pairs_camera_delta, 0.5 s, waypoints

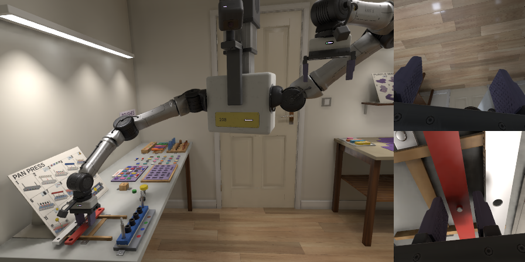R -460 376 909, 5 98 19, -99 3 10, 37. L 365 -152 613, 5 98 19, -90 -4 44, 94. Base. Camera 1333, -5 -98 -19

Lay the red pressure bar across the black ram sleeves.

R: position x=+0 y=+6 z=+2 rotation rx=+0.1 ry=+0.1 rz=-0.1 | L: position x=+0 y=+0 z=+0 | base forward=+0 left=+0 turn_left=+0.0
